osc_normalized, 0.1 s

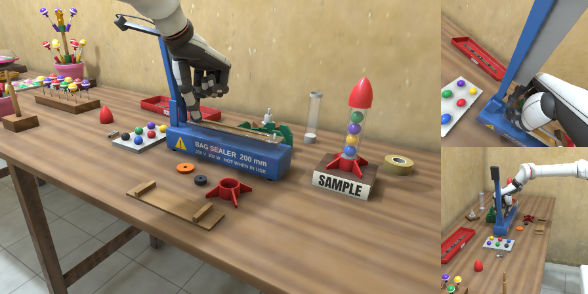R 653 -196 106, 0 0 -100, 100 -5 0, 0, tips 5 50 176, 39 77 178, 9 63 99, -14 58 88, -31 57 80. Base. Camera 59 -600 344, 79 45 -42, 49 -87 0

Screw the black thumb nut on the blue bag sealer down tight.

[0.000, 0.000, 0.000, 0.000, 0.000, 0.000, 0.99, 0.010, -0.009, 0.004, -0.001, 0.006, 0.002, 0.000, 0.000, 0.000, 0.000, 0.000, 0.000, 0.000, 0.000, 0.000, 0.000, 0.000, 0.000]
